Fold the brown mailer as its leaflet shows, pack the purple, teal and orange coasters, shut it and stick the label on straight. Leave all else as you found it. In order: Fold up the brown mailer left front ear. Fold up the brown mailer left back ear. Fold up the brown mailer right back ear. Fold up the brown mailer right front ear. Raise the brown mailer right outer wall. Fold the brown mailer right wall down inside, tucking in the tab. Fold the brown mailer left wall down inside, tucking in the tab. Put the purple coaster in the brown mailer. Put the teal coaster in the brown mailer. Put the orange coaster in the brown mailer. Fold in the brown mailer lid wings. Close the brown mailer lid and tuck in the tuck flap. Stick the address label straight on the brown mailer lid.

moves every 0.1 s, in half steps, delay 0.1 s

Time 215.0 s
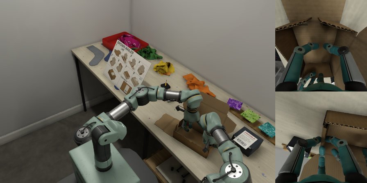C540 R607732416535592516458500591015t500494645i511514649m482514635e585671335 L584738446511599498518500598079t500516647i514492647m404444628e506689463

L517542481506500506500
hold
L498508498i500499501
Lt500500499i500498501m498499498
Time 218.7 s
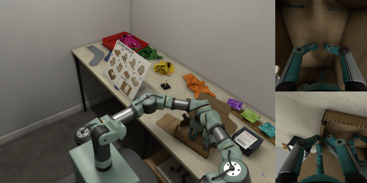C540 R607730416534593514458502591012t500487649i509505647m482501640e584670336 L591745440507600502517497598073t500516646i512491645m409452635e516692451

Rt500510494m495518505 Lt500500501i501506502m487496488
Rt500513492m491520505 Lt500499502i507502503m487498488
Rt500516490m491521506 Lt500500503i514495504m487500489
Rt500519488m490521505 Lt500501504i511494503m486499488
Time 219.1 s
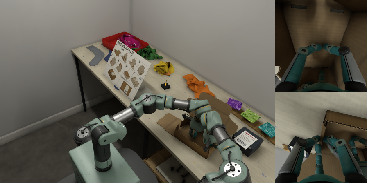C540 R607730415534593514458502591014t500490647i508508647m477503642e584670336 L591745440507600502517497598068t500515646i507499645m407452634e516693451

Rt500521486m492520504
Rt500522486m494519504
hold
hold
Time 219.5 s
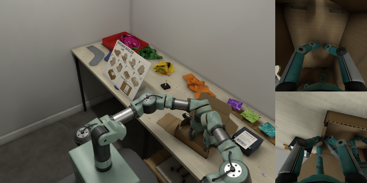C540 R607730415535593514459502591019t500492646i509510647m470510644e584670335 L591744441507600503517496598073t500513648i514495647m404456633e516692451

hold
Rt500498502i506503500m505505503
Rt500497503i507504499m510507502
Rt500496504i507504499m514508502
Ri507505499m513508502
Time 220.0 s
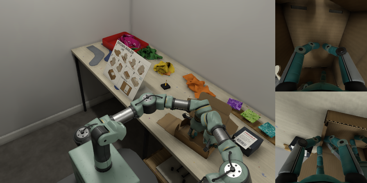C540 R607730415535593514459502591022t500491647i512512647m471510646e584669335 L591744441507600503517496598073t500513648i514495647m404456633e516692451

Rt500501499i511506501m511509501
Rt500505496i510506501m509511500
Rt500507493i507504502m506512499
Rt500508492m503514497
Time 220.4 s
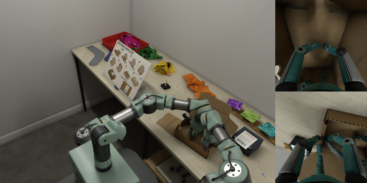C540 R607729416535592514459502591028t500489649i521517647m474509648e584669335 L591744441507600503517496598073t500513648i514495647m404456633e516692451

Rt500508493m500516498
Rt500506496m500516497
Rt500503501m500515499
Rt500505501i499500500m500505501
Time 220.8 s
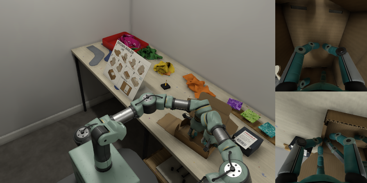C540 R607730415535593514459502591030t500495642i526520648m472513645e584669335 L591744441507600503517496598073t500513648i514495647m404456633e516692451

Rt500507500m500494502
R496512502500498504500t500506500m501491502
R498512502506492512500t500503501m501492501
R500512502513484522500t500498503m501495500
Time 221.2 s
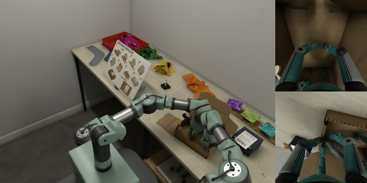C540 R607729415535593514458502591031t500496645i525520648m473520646e584669335 L591744441507600503517496598073t500513648i514495647m404457633e516692451

R502512502517480529500t500494504
R504512500519478533500t500491503
R506514500519478533500t500489502
R508514500521478533500t500488501
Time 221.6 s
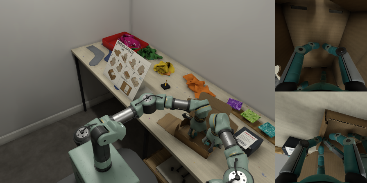C540 R607728416520595524450488586030t500493648i525520648m473515646e587674330 L591744441507600503517496598073t500513648i514495647m403457633e516692451

R508512498521478531500t500489500
R508510498521478531500t500491501
R506504496521478531500t500499501
R504498496521478531500t500507500i502498499
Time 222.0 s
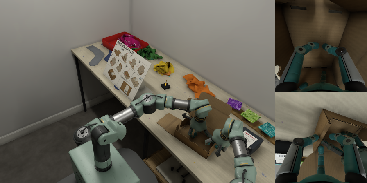C540 R608729416500594535444471577037t500483647i525520648m473515646e591682324 L591744441507600503517496598073t500512648i514494647m403457632e516692451

R504498496521478531500t500509499i503498499
R504500498521478531500t500509498i503498499
R504500498521478531500t500513496
R502498500519480529500t500517494
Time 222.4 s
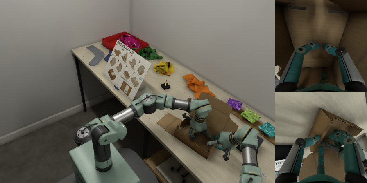C540 R609729415475585546442449563035t500487648i527518647m473515646e593689323 L591744441507600503517496598073t500512648i514494647m403457632e516692451

R498498502513484520500t500518493i501500500
Rt500518492
Rt500512493
Rt500508493
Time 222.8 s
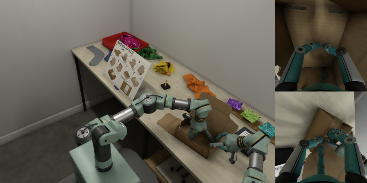C540 R610729415460577550444437553030t500496646i528518647m474515646e594693325 L591744441507600503517496598073t500512648i514494647m403457633e516692451

Rt500503494
Rt500497496i492494499m508495500
Rt500494498i494495502m507496502
Rt500493501i493495502m507496502
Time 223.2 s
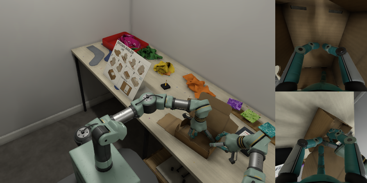C540 R610728415460577550443436552029t500494643i527517647m475515646e594693325 L591744441507600503517496598073t500512648i514494647m403457632e516692451

Rt500494504i493495501m508496501
Rt500500504i490494499m510494499
Rt500508501i489493497
R494506500t500509501i492495498
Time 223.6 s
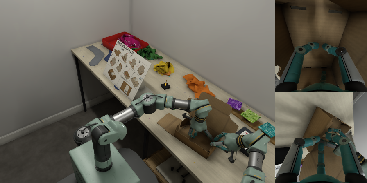C540 R609728416459576550443436552020t500489645i520512649m483510648e594693325 L591744441507600503517496598073t500512648i514494647m403457632e516692451

Rt500509500
Rt500509499
Rt500506498
Rt500504495i498498500
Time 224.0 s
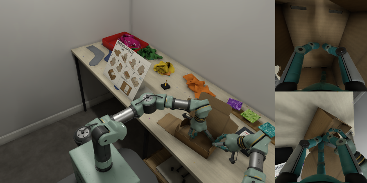C540 R610728415460577550443436552005t500494648i511507647m489506647e594693325 L591744441507600503517496598073t500512648i514494647m403457632e516692451

Rt500494498i497497499
Rt500491499i497496499
Rt500491498i498497498
Rt500494498i501500500
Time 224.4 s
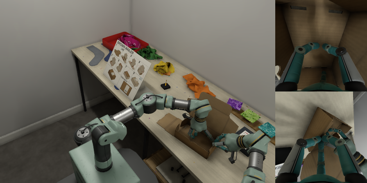C540 R609728415460577550443436552005t500490646i509505647m489506647e594693325 L591744441507600503517496598073t500512648i514494647m403457632e516692451

R494508500t500499499i502502500
R494510500t500505501
R496514498t500506502
R496518498t500508502i501501501
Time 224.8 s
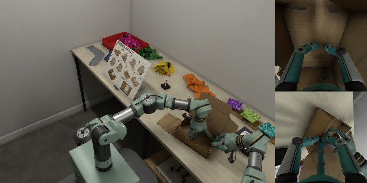C540 R609729416459576550443436552008t500487645i509505646m489506647e594694325 L591744441507600503517496598073t500512648i514494647m403457632e516692451

R494522500t500509501i502500501
R494528500t500509501i503498502m501498499
Rt500508499i504493501m502495498
Rt500504498i505488500m502490497
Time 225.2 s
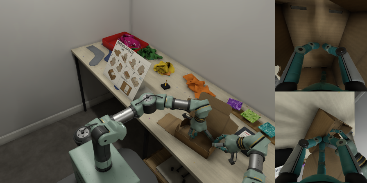C540 R610730415460576551444436552007t500495647i509511647m489510648e594694324 L591744441507600503517496598073t500513648i514495647m403457633e516692451

Rt500499497i503486499m503484495
hold
hold
hold
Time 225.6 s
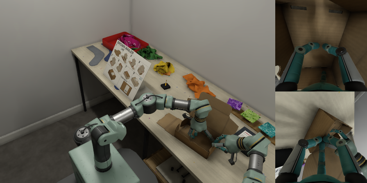C540 R610730415459576551444435551007t500493646i509510647m489509647e594695324 L591744441507600503517496598073t500513648i514494647m403457633e516692451

hold
R494536502
R494544500
R496554498
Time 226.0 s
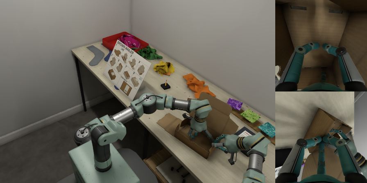C540 R610730415459576551444435551006t500493645i509509647m489508647e594695324 L591744441507600503517496598073t500513648i514495647m403457633e516692451

R496560498t500498502i502493499m501495500
R496560498t500496503i504488498m501492499
Rt500493504i503486497m502486499
Rt500494503i499484495m505481496
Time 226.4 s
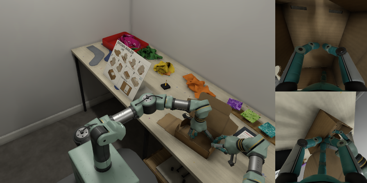C540 R609732415459575552444435550014t500493646i509516648m489516648e595697324 L591744441507600503517496598073t500513648i514495647m403457632e516692451

Rt500496502i494481493m507480494
Rt500499501i492480493m507481494
R500528498
R498504500
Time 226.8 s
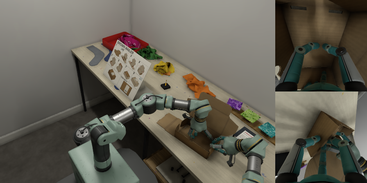C540 R609734415459576551443435551016t500489647i509516646m489515649e595697324 L591744441507600503517496598073t500513648i514494647m403457632e516692451

R494476504
R492458508494502496500
R492446508492502492500 L496518494
R492452506485502481500 Lt500505498i499498500m500490496
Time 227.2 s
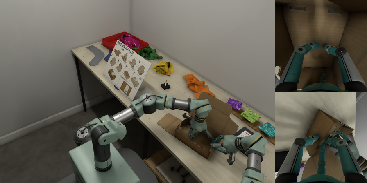C540 R609731416460577549443437553014t500480650i509508647m490508648e594695325 L591744440507600502517496598073t500512648i514494647m402457632e516692451

R490470506475500475500t500523490i505503504m504493497 Lt500510498i498497500m502488497
R490488508469500469500t500523487i505508504 Li498495500m503489498
R494496506465502467500t500511494 Lt500510498i500493502m504489498
R496496502467502465500t500500499 Lt500505500i502491504m501494498
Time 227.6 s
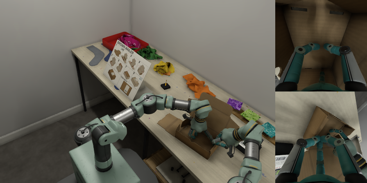C540 R609725417471587539436452560000t500492646i508503646m493500645e591685330 L591745440507600502517497599076t500518645i512494645m406449631e516693451

R496496502465502465500t500496500 Lt500499502i502490504m498498497
R496496502467500465500t500496500
R496498504467502467500t500498500
R496500502477500477500 Lt500489500i506500502m489506494
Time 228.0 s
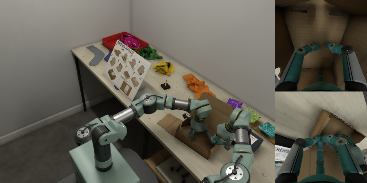C540 R609724417488597523430476567005t500488647i510506646m493499645e586675338 L591745440507600502517497599079t500522646i510493645m408445631e516692451

Lt500489500i509501503m490506495
Lt500489501i512503504m490506495
Lt500489499i512503504m491504494
Lt500494498i512502504m493500494
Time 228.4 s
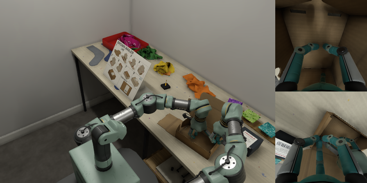C540 R609724417501600510428494569006t500486647i510506646m493497645e583671343 L591745441507600502517496598076t500512648i513493646m400453628e516692451

Lt500498496i510500503m497496495
Lt500509498i499496500m504490499
R498504498 Lt500510501i499492501m505490500
R498504498 Lt500506502i498488502m508492502
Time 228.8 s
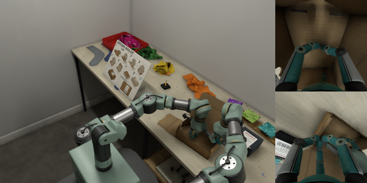C540 R609724417501599510428494569006t500486647i510506646m493497645e583672343 L591745440507600501517498599074t500509645i514496646m399454628e516693451

R498504498 Lt500503502i500486504m507492501
Lt500504503i501485504m503495500
Lt500507504i503487504m496498496
hold
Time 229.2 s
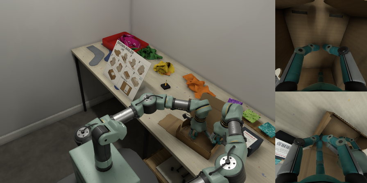C540 R609724417501599510428494569006t500486647i510506646m493497645e583672343 L591745440507600502517497599073t500513646i509491645m409444631e516693451

Lt500503501i507504502m489506495
Rt500506500i495497499m504504498 Lt500504501i512509503m490507496
Rt500511497i492495497 Lt500505501i514508504m490506495
Rt500511496 Lt500505501i516507504m491505493
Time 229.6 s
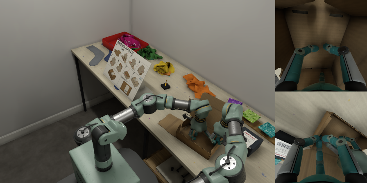C540 R609724417501599510428494569006t500486647i510506646m493497645e583672343 L591745440507600502517497598076t500514646i508488645m403449629e516692451

Ri495497497 Li518504504m496503497
Lt500504502i518501505m499497497
hold
hold
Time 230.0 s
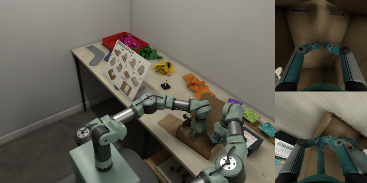C540 R610724417501599510428493569000t500492646i506504645m493503645e583672343 L591745439507600501517497598078t500517646i514497646m399458630e516692451

Lt500497500i499494501m499489495
Lt500496500i498490502m500487495
Lt500495499i497486502m500487494
Lt500497500i498485503m501489495
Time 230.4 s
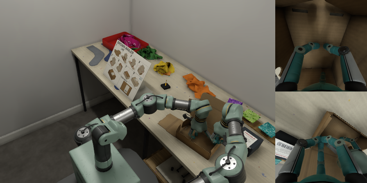C540 R610724417501599510428493569000t500492646i506504645m493503645e583672343 L591745440507600501517497599077t500516647i514495646m402452630e516692451

Lt500500501m500496498
Lt500505501m500504501
hold
hold
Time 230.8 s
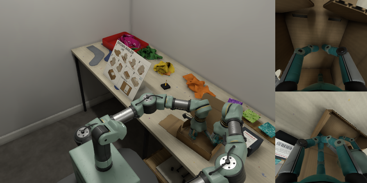C540 R609724417501599510428494569000t500492646i506504645m493503645e583672343 L591745440507600502517497598075t500511646i508489645m404443628e516692451

hold
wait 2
R498502496
hold
hold
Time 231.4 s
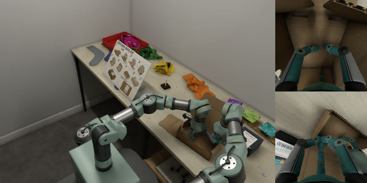C540 R609724417501599510428494569000t500492646i506504645m493503645e583672343 L591745440507600501517497598075t500514646i508489645m404448629e516692451

R496502498
hold
R502506492504502502500
R517516477510502504500
R529528465516502507500
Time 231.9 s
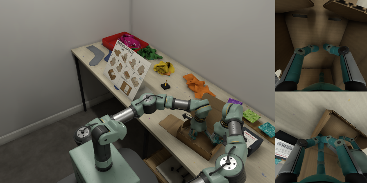C540 R610724417500599511428492569000t500492646i506504645m493503645e583672343 L591745440507600501517497598076t500514646i508489645m404448629e516692451

R525540469512502506500
R511538484 L496512496498502500500
R498528496 L496508498498510498500
Ri494496497 L498504498496514498500
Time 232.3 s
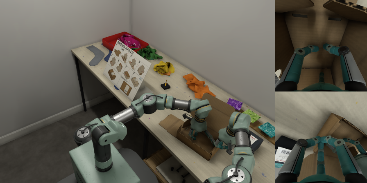C540 R614729412497598518430486569000t500492646i505503644m493503645e588677335 L591745440507600501517497598076t500515646i507488645m404448630e516693451

Ri492495496 L502504490498514500500
Ri490495495m505499498 L509504482500506502500t500500501i511509501m493501495
Ri488495494 L511508476t500499500i511509501m491503494
Ri487495494 L511510476502500502500i511509501m491503494
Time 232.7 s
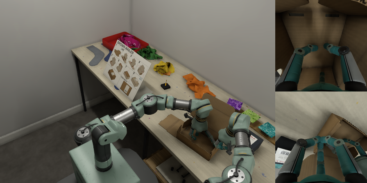C540 R614730412497598518430486570000t500491646i504502644m492502645e588677334 L593745439507600500524498597077t500516647i512489646m404451631e517692450

Rt500506497i487495493 L508516486504500502500i510509500m491501493
Ri486496492 L504522488i507506502m491498492
Ri486496491 L500528492506500502500i504502503m492493492
Ri486498491 L498532494
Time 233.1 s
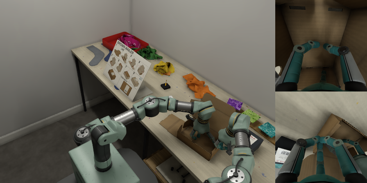C540 R614730412498598518430486570000t500490647i503501644m491500645e588677335 L594745437507600501524497597075t500515647i518498645m405458634e519692445

Ri490499493 L500534494504502504500i494491501m495488492
Ri496500497 Li493488502m497485492
Ri498500499 Lt500501500m498485492
Rm510502497 Lt500504502i491490502m499486493
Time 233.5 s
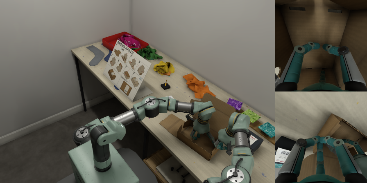C540 R614730412498598518430486570000t500490647i504501643m492500645e588678335 L594745438506600503523496597071t500513645i512495644m407452633e519693445

Ri496501499m508501497 Lt500508504i494489502m497490493
Ri494501499m506501498 L500528486500504500500t500511506i499490504m494494493
Ri492501498 L503528484498506496500
R494510502i491502497 L507528482496506494500
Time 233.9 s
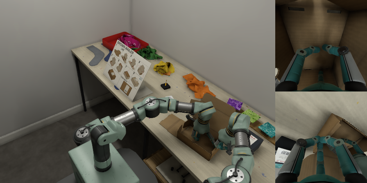C540 R614730412498598518430486570000t500490647i504501643m492500645e588677335 L594745438506600504523495597069t500512645i503490644m410447633e520693444

Ri490502496m506501498
Ri489502495
Ri488502494 L502530486
Ri487502494 Lt500502501i514503503m486501490
Ri487502493 Lt500502500i516506502m484503489
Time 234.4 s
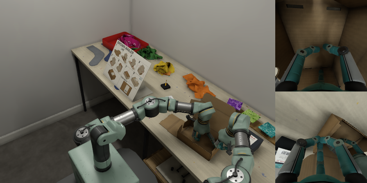C540 R614730412498598518430486570000t500491647i503501643m492501645e588678335 L595745438509600504523494597068t500514646i504490645m412449636e519693445

Ri486502492 Lt500502500i516506501m487496490
Lt500502500i518505502m490492490
Ri485501491 Lt500502502i520501504m492486489
R494508504i490500494 Lt500504503i517498505m492483487
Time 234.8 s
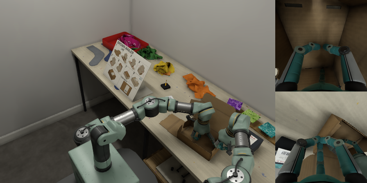C540 R614730412498598518430486570000t500491647i503502643m492501645e588678335 L595745437510599503524494597069t500514645i512496643m411454637e519693446

Ri495500498 Lt500505505i511495505m493483487
Ri498499499 Lt500506506i505493505m492483488
Ri498499500 Lt500507506i498491504m492484488
Ri497499500
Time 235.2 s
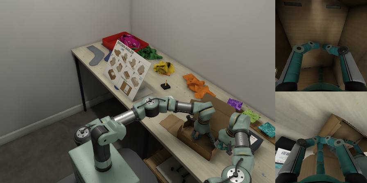C540 R614730412498598518430486570000t500491646i504502643m492501645e588677335 L596745438510599503523495597069t500512645i515497644m415449637e519693445

Ri495499499
Ri493499499
Ri492499498
Ri491499497
Ri490499496
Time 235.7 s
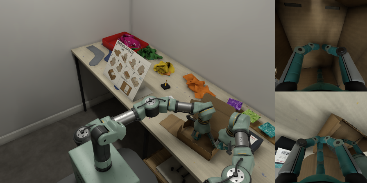C540 R614729412498598518430486570000t500490647i503501644m491501645e588677335 L596745438509599504523494597067t500511647i512493645m417445638e519693445

Ri489500495
Ri489500494
Ri489500493 L497532484492506498500
R496506502i490501494 L497532484490506496500
R496494500498502498500i494501496 L497532484490506496500
R494482500496504496500i497500499
